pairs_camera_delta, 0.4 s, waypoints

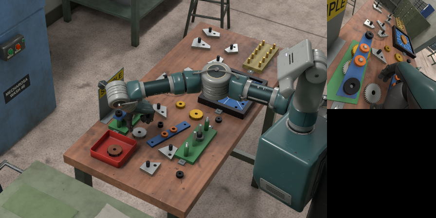R -87 53 1931, -3 77 64, 72 -42 55, 58, tips 15 10 125, 24 84 125, 7 84 126, -10 41 65, -21 39 59. Base. Camera 1347, 3 -76 -65

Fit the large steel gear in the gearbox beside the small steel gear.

position x=+1 y=+18 z=+14 rotation rx=+0.0 ry=-0.1 rz=+0.0 grip=-1 thumb thumb_x=+0 thumb_y=+0 thumb_z=+0 index index_x=+0 index_y=-1 index_z=+0 middle middle_x=+0 middle_y=-1 middle_z=+0 ring ring_x=+0 ring_y=+0 ring_z=+0 little little_x=+0 little_y=+0 little_z=+0
